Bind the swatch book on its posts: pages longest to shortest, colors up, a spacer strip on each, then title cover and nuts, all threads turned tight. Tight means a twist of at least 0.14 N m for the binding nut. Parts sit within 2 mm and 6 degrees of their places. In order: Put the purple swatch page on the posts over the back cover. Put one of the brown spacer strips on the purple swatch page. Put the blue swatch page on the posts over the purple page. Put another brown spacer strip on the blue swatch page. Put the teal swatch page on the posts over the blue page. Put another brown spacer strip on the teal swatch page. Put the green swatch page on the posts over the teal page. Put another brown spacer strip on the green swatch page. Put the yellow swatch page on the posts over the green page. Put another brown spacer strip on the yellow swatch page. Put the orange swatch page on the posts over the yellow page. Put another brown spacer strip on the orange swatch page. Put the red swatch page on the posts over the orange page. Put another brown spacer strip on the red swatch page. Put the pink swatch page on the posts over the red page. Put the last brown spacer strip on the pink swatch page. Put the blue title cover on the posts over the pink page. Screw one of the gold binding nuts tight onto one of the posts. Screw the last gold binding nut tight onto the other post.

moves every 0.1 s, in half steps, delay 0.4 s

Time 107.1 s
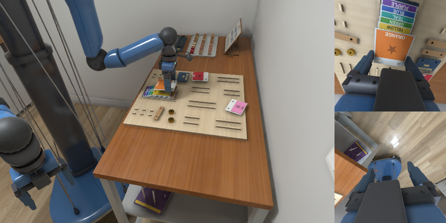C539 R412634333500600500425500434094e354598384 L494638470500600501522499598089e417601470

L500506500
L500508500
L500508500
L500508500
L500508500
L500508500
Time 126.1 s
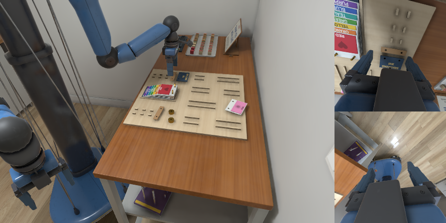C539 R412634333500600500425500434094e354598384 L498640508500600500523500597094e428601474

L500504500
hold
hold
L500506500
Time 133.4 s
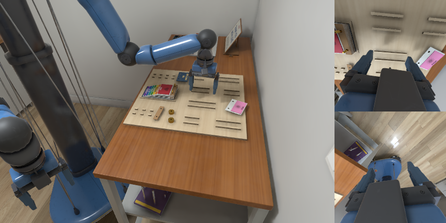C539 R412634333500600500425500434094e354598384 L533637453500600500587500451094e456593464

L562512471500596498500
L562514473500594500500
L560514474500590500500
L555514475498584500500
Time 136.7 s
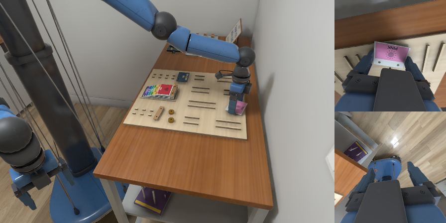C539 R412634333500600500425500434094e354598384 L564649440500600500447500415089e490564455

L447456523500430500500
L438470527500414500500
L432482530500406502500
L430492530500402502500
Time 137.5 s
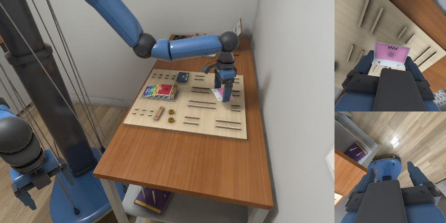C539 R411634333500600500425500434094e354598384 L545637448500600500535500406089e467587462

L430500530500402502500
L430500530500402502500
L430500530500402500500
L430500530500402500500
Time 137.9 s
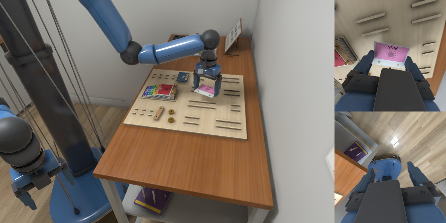C539 R412634333500600500425500434094e354598384 L530637455500600500590500456089e452595465

L430500530500400502500
L432500530500400502500
L432500532500402500500
L436502529500410500500
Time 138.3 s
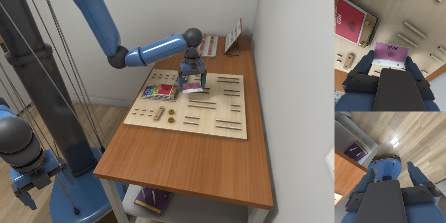C539 R412634333500600500425500434094e354598384 L514637461500600500596500529089e437599468

L443504524500420502500
L458506517500442502500
L475506510502466500500
L490504504502484500500
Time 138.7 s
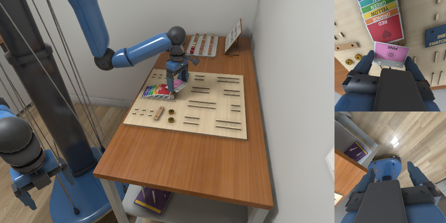C539 R411634333500600500425500434094e354598384 L499637468501600499552500586089e422601470

L498504500500494500500
hold
hold
hold
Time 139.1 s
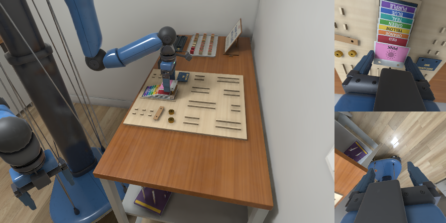C539 R411634333500600500425500434094e354598384 L493638470500600500523500597089e416601470

hold
L500502500
L500506500
L500508500
L500508500
L500508500
L500510500
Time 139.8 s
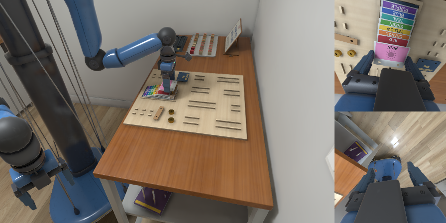C539 R411634333500600500425500434094e354598384 L493639470500600500522500597089e415601470

L500510500
L500508500
L500508502
L500508502500500500510
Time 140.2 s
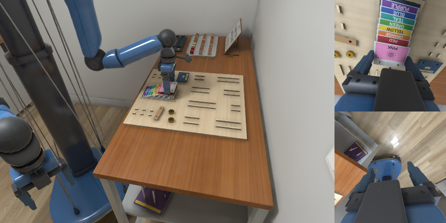C539 R412634333500600500425500434094e354598384 L493641470500600500522500597089e415601470

hold
hold
hold
hold
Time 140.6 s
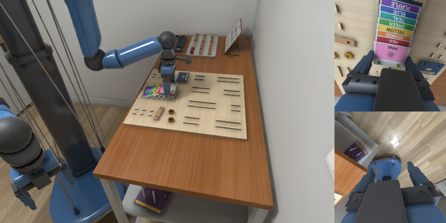C539 R412634333500600500425500434094e354598384 L493643470500600500522500597089e415601470

hold
hold
hold
L500496500
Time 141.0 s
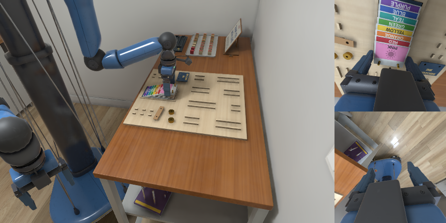C539 R411634333500600500425500434094e354598384 L493643470500600500522500597094e415601470

L500490500
L500480498
L498472498500504500500
L497474494500514500500
L496480488500528502500
L493488481500552502500
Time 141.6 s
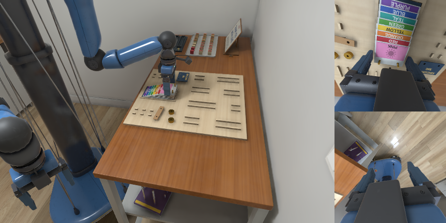C539 R412634333500600500425500434094e354598384 L493641470500600500522500597094e415601470

L489496473500570500500
L488500467500582500500
L488500467500588500500
L488500467498588500500
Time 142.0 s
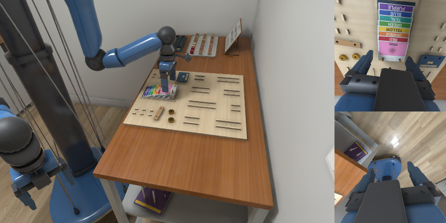C539 R411634333500600500425500434094e354598384 L492637468500600500544500590094e416601470

L488500465498588500500
L486500466500590500500
L486500466500590500500
L488498465500588500500
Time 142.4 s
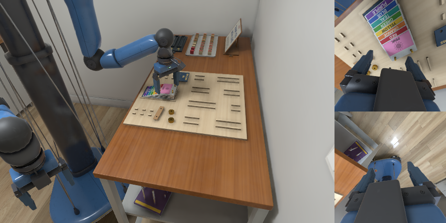C539 R411634333500600500425500434094e354598384 L490637460500600500590500545094e414601470

L488498465500588500500
L488500465498588500500
L488502465498590500500
L488506465500590500500
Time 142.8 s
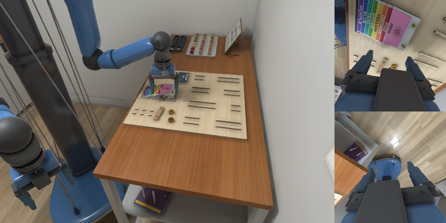C539 R411634333500600500425500434094e354598384 L487637453500600501598500478094e413601471

L486510466500588502500
L486512466500588502500
L488514467500588500500
L488516467498586500500
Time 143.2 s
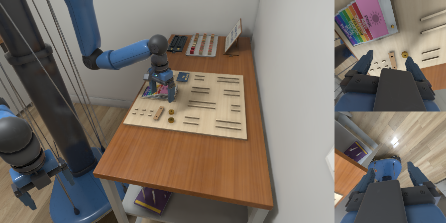C539 R412634333500600500425500434094e354598384 L484637445501600500562500421094e412601472

L489516471498578500500
L492516477500558500500
L495516485500538500500
L497512492500520500500
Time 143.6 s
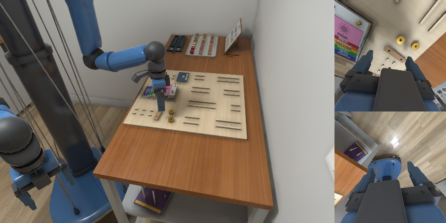C539 R412634333500600500425500434094e354598384 L482641437500600500500500400094e413601473

L498508498
L500504500
hold
hold
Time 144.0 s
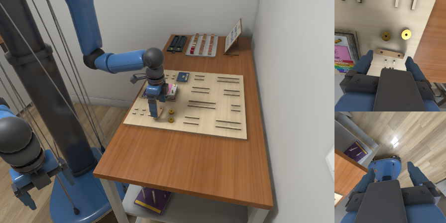C539 R412634333500600500425500434094e354598384 L481644434500600500468500405094e413601473

L500506500
L502514500
L500520502500502500500
L500520502500502500496
L500514500
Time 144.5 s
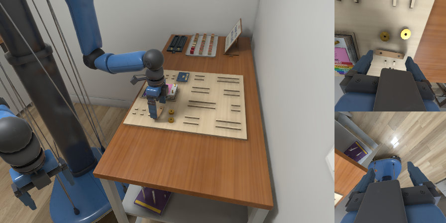C539 R411634333500600500425500434094e354598384 L481645434500600500468500405094e413601473

L500506500
L500502500
L500500500500500500496
hold
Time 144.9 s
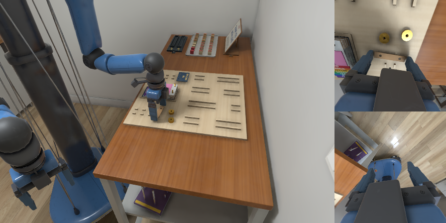C539 R411634333500600500425500434094e354598384 L481649434500600500467500406094e412601473

L500500500500500500496
hold
L500500500500500500505
hold
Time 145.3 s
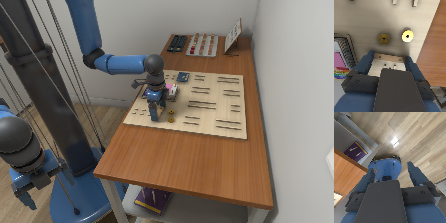C539 R411634333500600500425500434094e354598384 L481649434500600500467500406089e412601473

hold
L500496500
L500488502
L503474508500498500500
L507460517
L518452537500496500500
L528456556500494500500
L536470567500494500500
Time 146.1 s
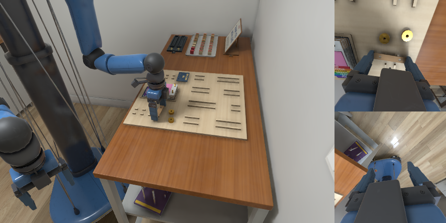C539 R412634333500600500425500434094e354598384 L481647434500600500467500406089e413601473

L539484577500494500500
L540494581502494500500
L540498579502494500500
L536502571502494500500
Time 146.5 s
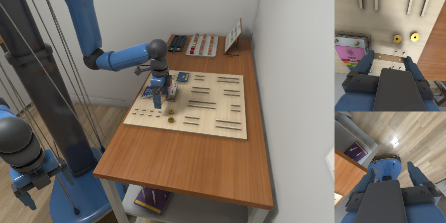C539 R411634333500600500425500434094e354598384 L487638445500600499471499404089e414601471

L531504562502494500500
L524506545
L513506526500498500500
L506504511
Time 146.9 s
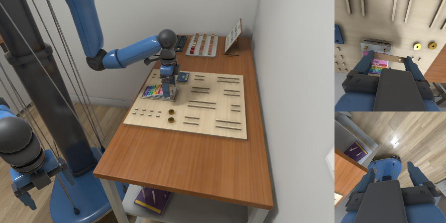C539 R412634333500600500425500434094e354598384 L495637462500600500475499403089e419601470

hold
hold
hold
L498502500
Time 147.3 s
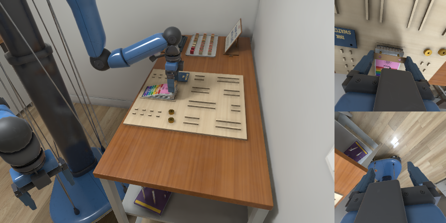C539 R412634333500600500425500434094e354598384 L498638469500600500477500403089e421601470

L500504500
L500506500
L500508500
L500508500
L500508500
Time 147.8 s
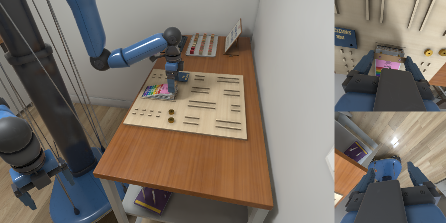C539 R412634333500600500425500434094e354598384 L498639469500600500477500403089e421601470

L500508500
L500508500
L500510500
L498510500
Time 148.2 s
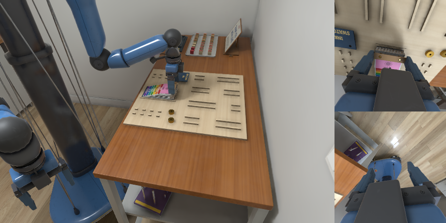C539 R411634333500600500425500434094e354598384 L498641469500600500477500403089e421601470

L498506500500500500510
L500502500
hold
hold
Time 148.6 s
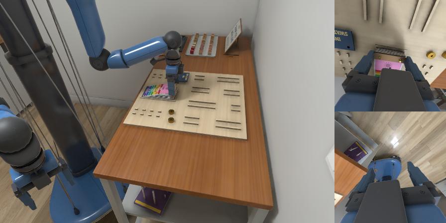C539 R412634333500600500425500434094e354598384 L498643469500600500477500403089e420601470

hold
hold
hold
hold
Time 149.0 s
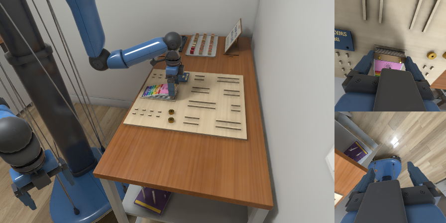C539 R412634333500600500425500434094e354598384 L498643469500600500477500403094e420601470

L500496500
L500490500
L500480502
L503474508
L510476523
L517480540
L524490559500498500500
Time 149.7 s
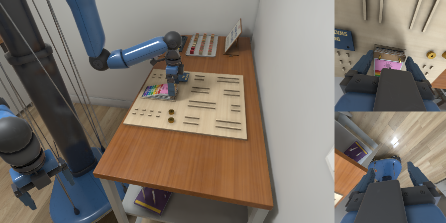C539 R412634333500600500425500434094e354598384 L498642469500600500477500403094e420601470

L533498576
L537500585
L537498587
L536500583
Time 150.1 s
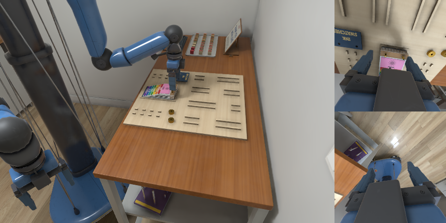C539 R411634333500600500425500434094e354598384 L501637475500600500477499403094e425601470

L533504576502498500500
L524514557
L515522538
L507528519
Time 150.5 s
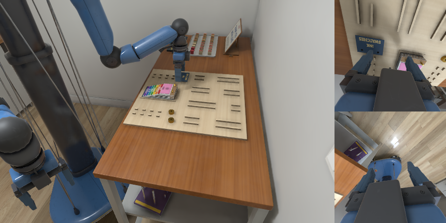C539 R412634333500600500425500434094e354598384 L508637494500600499478499402094e435599475

L503528506
L500522500
L500512498
hold
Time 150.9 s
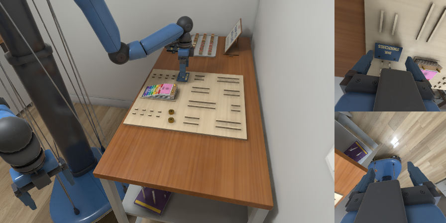C539 R412634333500600500425500434094e354598384 L513641505500600500479500402094e440598478

L500500500
hold
hold
L498506500
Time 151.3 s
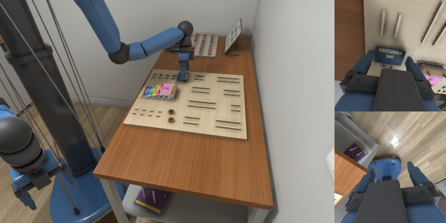C539 R411634333500600500425500434094e354598384 L513645505500600500479500402094e439598478

L498514500
L500518500
L500520502500500500496
L500514500
L500508500
L500502500500500498496
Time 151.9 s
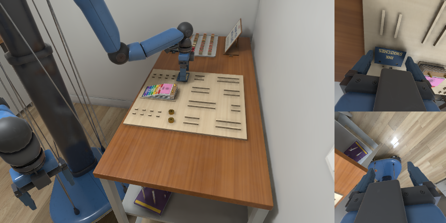C539 R411634333500600500425500434094e354598384 L513647506500600500479500402094e439598478

hold
L500500500500500500496
hold
L500500500500500500505
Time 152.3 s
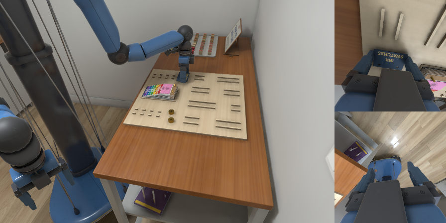C539 R412634333500600500425500434094e354598384 L513650506500600500479500402090e439599477

hold
hold
L500494500
L500488498500496500500
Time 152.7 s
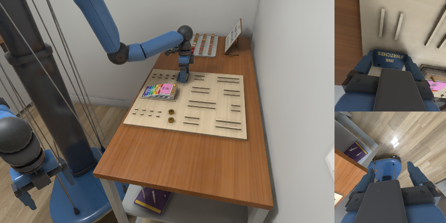C539 R411634333500600500425500434094e354598384 L513650506500600500479500402089e439599477

L495474495500484500500
L492460487500468500500
L484454478500444500500
L479456469500422502500
L478468465500410500500
L478484463500404500500
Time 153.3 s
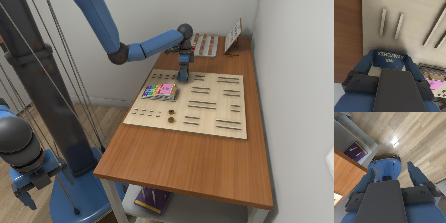C539 R412634333500600500425500434094e354598384 L512645505500600500488500401089e438599477

L475496462498400500500
L475498462498400500500
L473500462500400500500
L473500462500400500500
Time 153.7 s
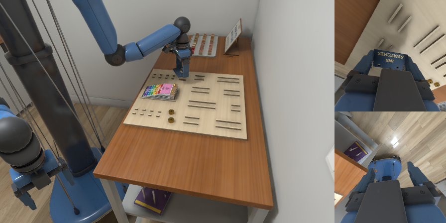C539 R411634333500600500425500434094e354598384 L508637498500600501546500411089e434600474

L476500464500402500500
L476500464498400500500
L476500464498400500500
L475500462500400500500
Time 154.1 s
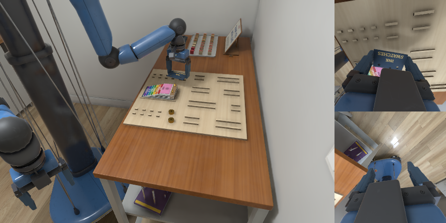C539 R412634333500600500425500434094e354598384 L503637489500600501595500467089e427601472

L475500462500400500500
L476500464500402500500
L478502465500410500500
L481502471500422500500
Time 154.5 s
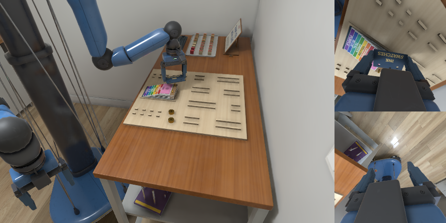C539 R412634333500600500425500434094e354598384 L497637481500600500591500541089e421601470

L486504480500446500500
L494506489500468500500
L497504494
L498502498498496500500
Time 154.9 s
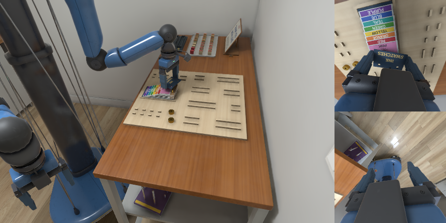C539 R411634333500600500425500434094e354598384 L492637473500600500543500590089e415601470

hold
hold
L500500500
hold
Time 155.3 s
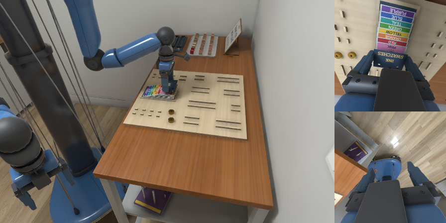C539 R412634333500600500425500434094e354598384 L491638470500600500523500597089e414601470

hold
L500502500
L500504500
L498506500
L498508500
L500510502
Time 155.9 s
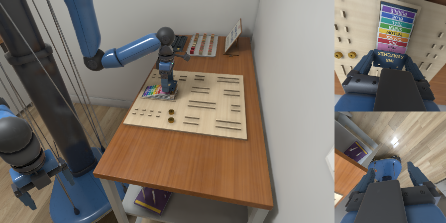C539 R412634333500600500425500434094e354598384 L491639471500600500523500597089e414601470

L500508502
L500508500
L500508500
L500508500
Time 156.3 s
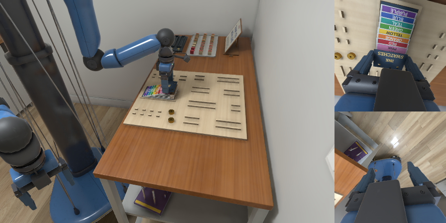C539 R411634333500600500425500434094e354598384 L491641471499600500523501597089e414601470

L500508500500500500510
hold
hold
hold
